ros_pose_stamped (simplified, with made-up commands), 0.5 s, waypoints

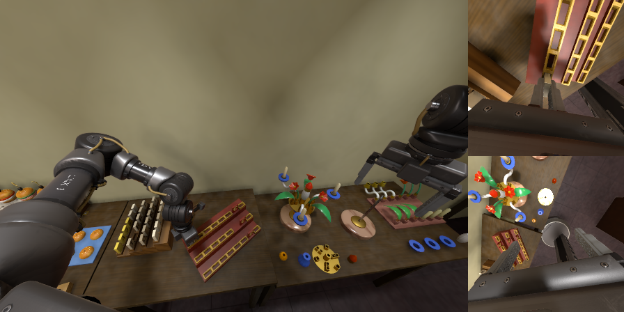R 449 -291 467, 0 0 -100, -59 -80 0, 110. L 367 252 125, 0 0 -100, -61 -80 0, 10. Camera 133 18 774, 76 18 -62, 22 -97 0
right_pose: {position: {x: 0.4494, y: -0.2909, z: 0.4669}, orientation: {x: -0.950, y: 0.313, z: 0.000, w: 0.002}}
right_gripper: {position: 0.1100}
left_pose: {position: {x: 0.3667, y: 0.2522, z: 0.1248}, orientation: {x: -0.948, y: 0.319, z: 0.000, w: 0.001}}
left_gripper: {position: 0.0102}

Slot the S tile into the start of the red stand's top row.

right_pose: {position: {x: 0.4504, y: -0.2896, z: 0.4667}, orientation: {x: -0.950, y: 0.313, z: 0.000, w: 0.001}}
left_pose: {position: {x: 0.3669, y: 0.2525, z: 0.1230}, orientation: {x: -0.948, y: 0.319, z: 0.000, w: 0.001}}
left_gripper: {position: 0.0004}
